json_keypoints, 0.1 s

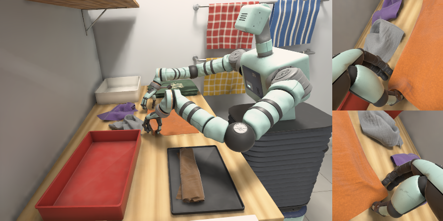R 662 -139 803, 5 0 -100, 83 55 4, 33, tips 13 16 104, 18 62 105, 4 62 105. L 638 121 803, 5 0 -100, -88 47 -5, 32, tips 13 -17 104, 18 -62 106, 3 -61 105. Base. Camera 597 877 1258, -3 -90 -43, -100 5 -5
{"right": {"points": [656.2, -138.6, 922.7, 640.5, -153.7, 801.8, 684.3, -124.7, 804.0], "thumb": [12.5, 16.5, 104.3], "index": [18.0, 61.7, 105.2], "middle": [3.7, 61.8, 105.4]}, "left": {"points": [631.7, 120.8, 923.1, 615.1, 132.8, 802.0, 661.3, 108.5, 804.5], "thumb": [12.6, -16.8, 104.4], "index": [18.1, -62.0, 105.5], "middle": [3.2, -61.5, 105.0]}, "base": [0.0, 0.0, 0.000]}

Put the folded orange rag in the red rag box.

{"right": {"points": [656.1, -138.4, 926.8, 640.4, -153.5, 805.9, 684.3, -124.4, 808.1], "thumb": [12.5, 16.6, 104.3], "index": [18.0, 61.6, 105.2], "middle": [3.8, 61.9, 105.4]}, "left": {"points": [631.9, 120.3, 927.2, 615.3, 132.4, 806.1, 661.9, 107.8, 808.7], "thumb": [12.6, -16.7, 104.4], "index": [17.8, -61.4, 105.7], "middle": [3.2, -62.2, 105.7]}, "base": [-0.1, -0.1, 0.000]}
